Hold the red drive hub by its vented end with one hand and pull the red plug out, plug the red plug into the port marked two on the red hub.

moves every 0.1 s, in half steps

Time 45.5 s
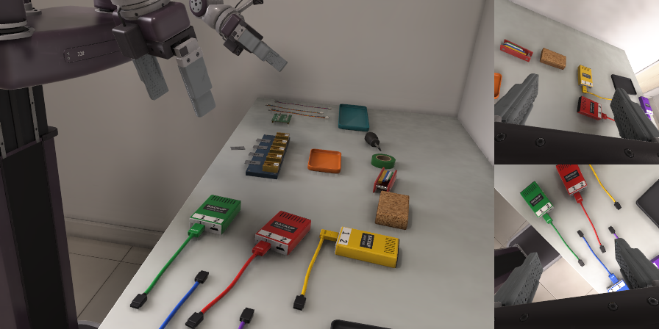C524 R481543402528593524569498428094e433432408 L522548505570544444458463418094e473454534

R498498500500500500462 L498498500500500500490
R503504503500498498500 L499502494502506499500
R511514507502496499500 L502508484505514497500
R520524511505494497500 L505514472507522496500
R528532513507494496500 L509518463509528496500
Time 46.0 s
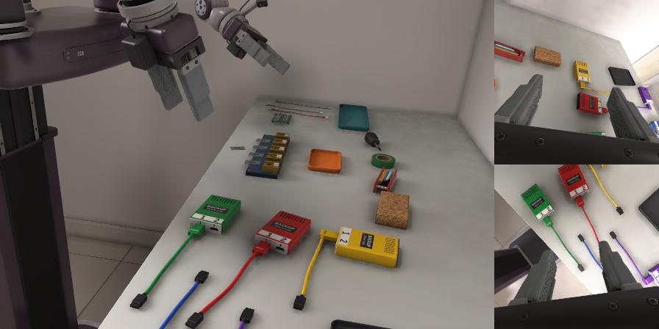C524 R484547404528592527571499430056e436434407 L523550501564544438447467422084e475456534

R529536515507494496500 L510522459512534495500
R527538515505492495500 L507524461512534495500
R525540514506492493500 L507526463512534495500
R523540514506494493500 L507528461512534495500
R523540514505494495500 L505528460512534495500
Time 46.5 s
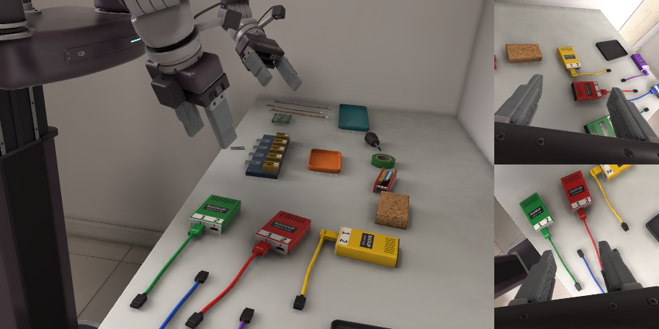C524 R492558407530589534576500435056e446444403 L526557490545549425423478440084e483461530

R522542511505494495500 L505530462512534495500
R520542511505494495500 L506532465512534493500
R520542511505494495500 L507534463512534493500
R520542511505494495500 L506534465512534495500
R520544511505496495500 L506536465512534495500
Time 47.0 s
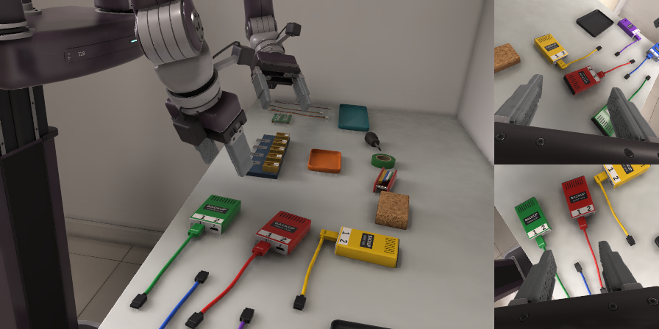C524 R498570410530586541579501439056e454456400 L528567480522556420407488465084e492469524

R520544511505496495500 L506538465512534495500
R518544511505494495500 L506540465512534495500
R516544510 L506542465512532495500
R516544510503496497500 L506542466512532493500
R516544510503496495500 L508544467512532493500
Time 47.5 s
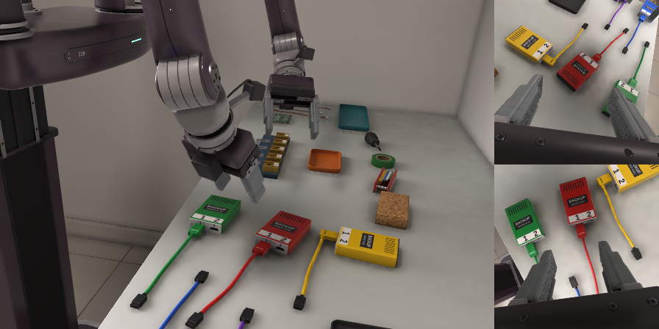C524 R503582413530584545582501443056e461469398 L530579470501564423400495495084e500478516

R517544508503496495500 L508546467512532495500
R517544508503496497500 L508548467512534495500
R517544508505496497500 L507548469512534493500
R514544510505496497500 L509550469512532493500
R514546510503496497500 L510552467512532493500
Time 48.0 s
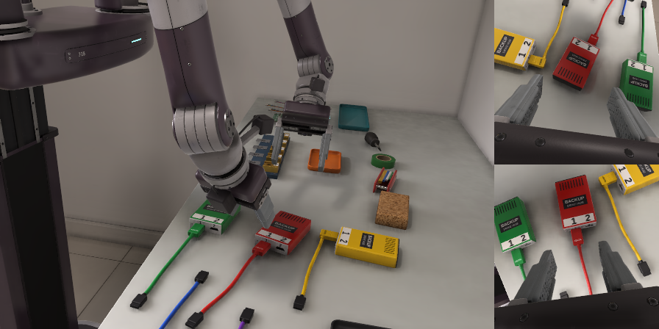C524 R508595416530581550585501447056e467483397 L533592460481572433404499526084e507491506

R515546508503496497500 L508552467512532495500
R515546508503496495500 L509554469512534495500
R511538507 L508548473510528494500
R509528506500498498500 L507536481508520494500
R503514503500498498500 L502520490503512495500
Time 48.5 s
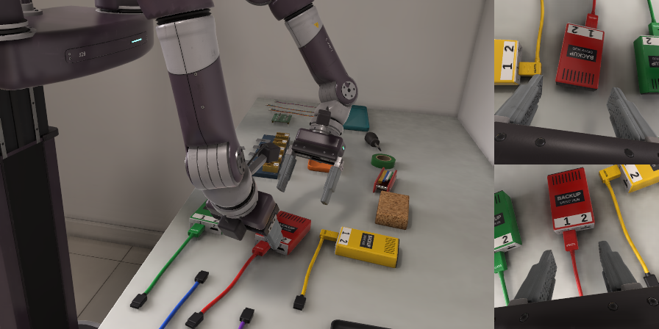C524 R512605417530579553586500450056e470495397 L535605453469579447413499550084e510506496

R500504502
L498498500
hold
hold
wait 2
R498496500 L498496501
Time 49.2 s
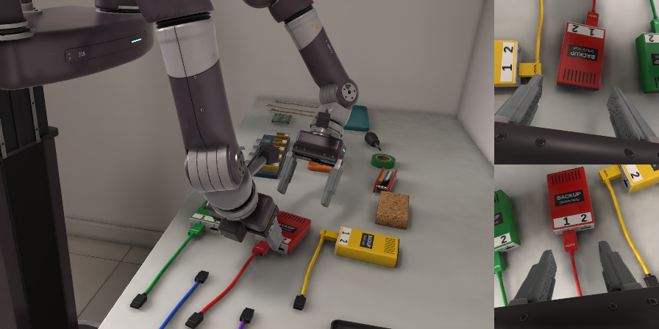C524 R512606417531579553586500450056e470496397 L535605453469579447414500550084e510507496

hold
hold
R497500503500500500495 L496500499
R497512514 L490510491
R496524524500500500493 L481522483
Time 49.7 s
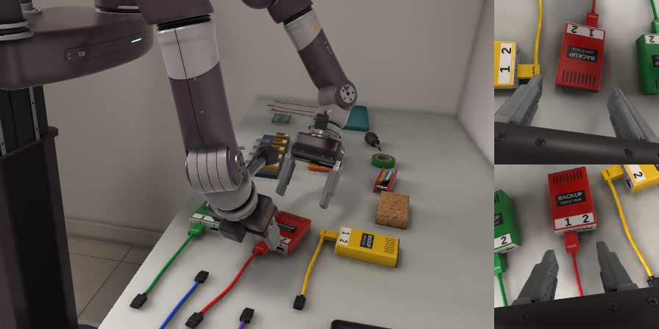C524 R512607419531579553586500450044e470497397 L534607452469579447414500550084e509508495

R499534531 L477532476501498502500
R502538533 L477536474
R508534529 L483532477
R507526522 L488526483499500498500
R505516514 L493516488
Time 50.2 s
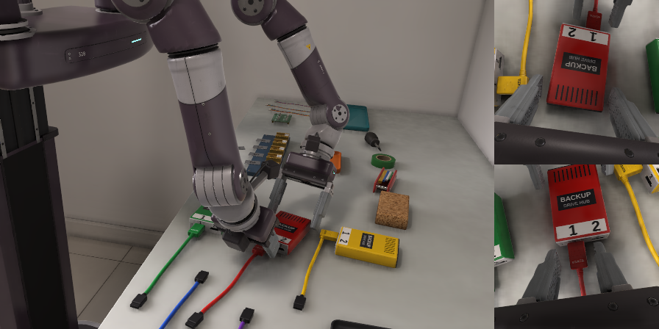C524 R513616426530579553587500450044e472505403 L530615446469579447413499550084e507515491

R502510509 L494510492
L497502497
hold
hold
R498498500500500500460 L498498501500500500460
R498498500500500500460 L498498501500500500460
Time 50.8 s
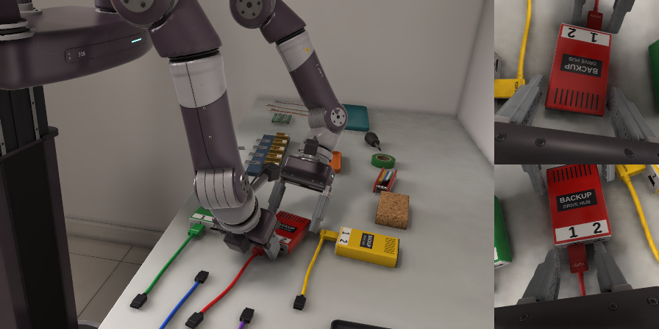C524 R514617427531579553586500450038e472507403 L530616445469579447413500550070e507517491

R498498501500500500462 L498498500500500500460
L498498500500500500490
L498498500500500500490
L498498500500500500490
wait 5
R493498494
R490498489
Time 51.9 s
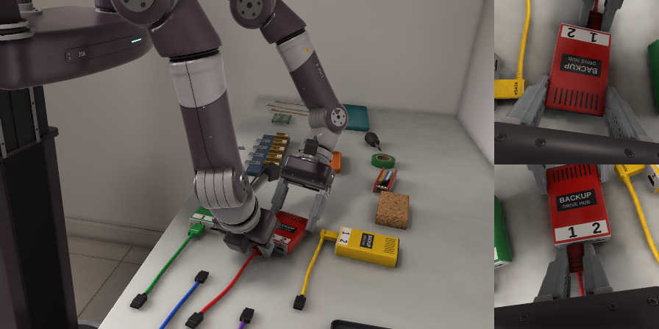C524 R514617426531579553586500450021e472507403 L529616445469578447414500550070e507517491

R488498483
R483500477
R481500475
R484498473
R501496480
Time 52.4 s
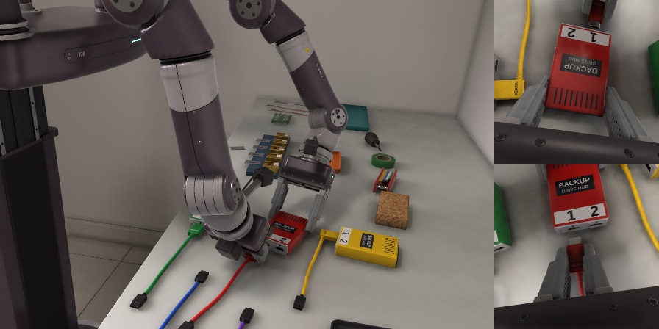C524 R511617422531579553586500450021e471507399 L530616445469579447413500550070e507517491

R512498484
R523498489
R526498494
R523498499
R516498502
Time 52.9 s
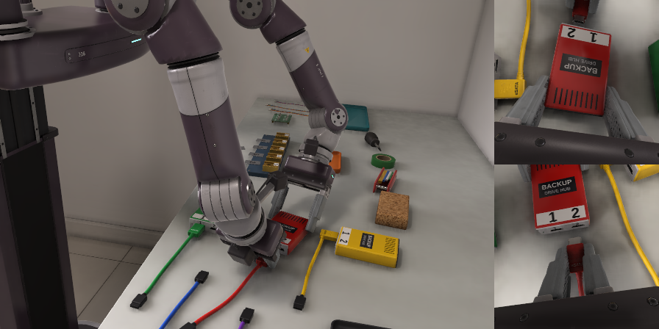C524 R516617419530579553587500450021e472508398 L530616445469579447413500550070e507517491

hold
R502498500
hold
hold
hold
R501498504
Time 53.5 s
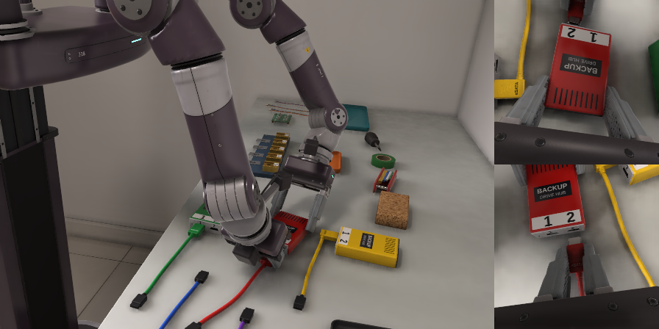C524 R518617419531579553586500450021e473508398 L530616445469579447413500550070e507517491

R504498509
R505498512
R507496514
R506496516
R507498514
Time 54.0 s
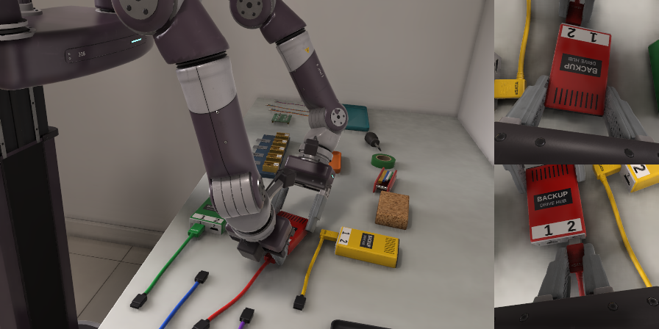C524 R519617421531579553586500450021e474509401 L530616445469579447413500550070e507517491

R508498516
R509498521
R509498521
R507498520
R505498515
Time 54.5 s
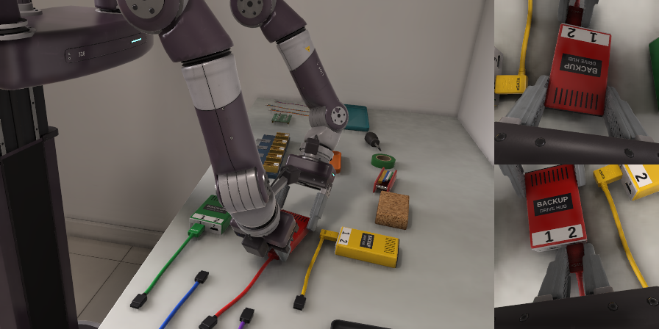C524 R521617424530580552586500449021e475508403 L530616446470579447413500550070e507516491

R503498511
R499498504
R495498497
R493498494
R494498492502500499500
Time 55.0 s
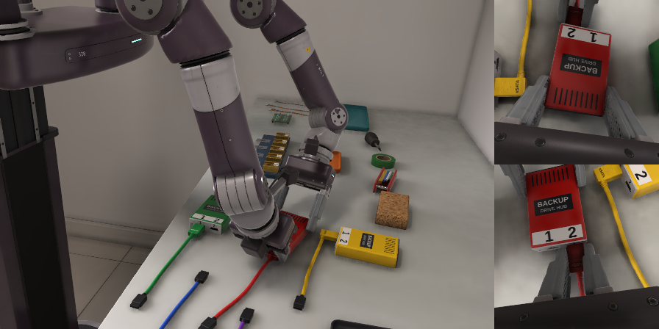C524 R521617423531579553586500450021e474509402 L530616445469579447413500550070e507517491

hold
hold
R496498499
hold
R496498499500500500518 L497498503500500500514
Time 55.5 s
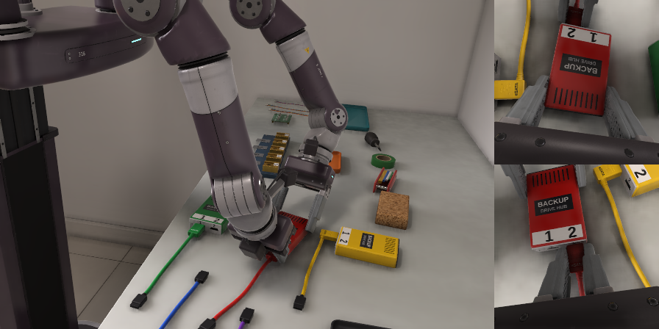C524 R520617423531579553586500450021e474509401 L530616445469579447413500550070e507517491

hold
hold
hold
R498496500 L500496502
R494484492 L502484509
R485468484 L506470518
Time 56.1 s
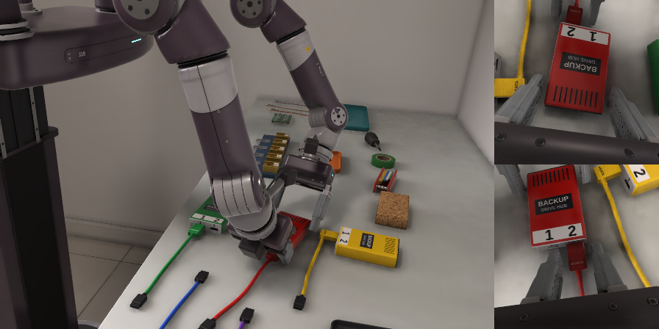C524 R520616422531579553586500450039e474508400 L530615446469579447413500550084e507516491

R477448476 L508448529
R470432472 L506430536
R463422473 L497420538
R461424480 L490422535
R466434488 L489432528
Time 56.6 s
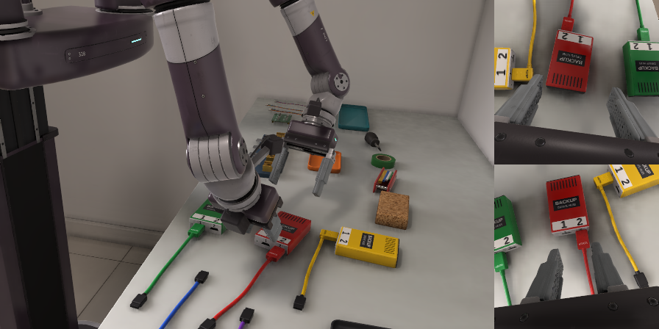C524 R512599415532579553586500449039e469490395 L531598455470579446413500549084e508497497

R475452494 L489450520
R486474499 L491472510
R496490501
hold
hold
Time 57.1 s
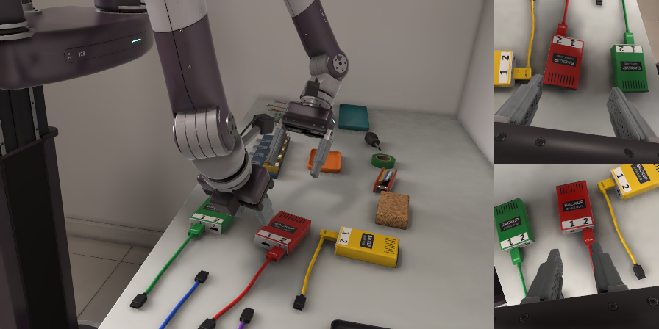C524 R509593414531579553586500450039e467483395 L530592457469579447413500550084e507491498

hold
hold
L498498501
R498498500
hold
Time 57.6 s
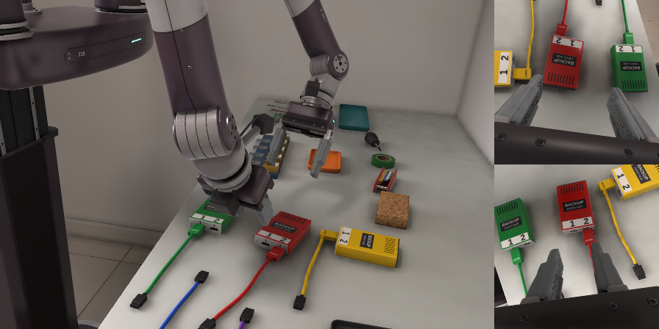C524 R509592414531579553586500450039e467483395 L529592457469579447413500550084e507491498

hold
hold
hold
hold
hold
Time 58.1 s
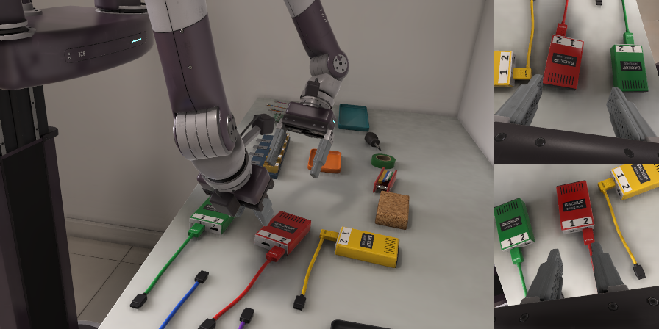C524 R509592414531579553586500450039e467483395 L530592457469579447413500550084e507491498

done
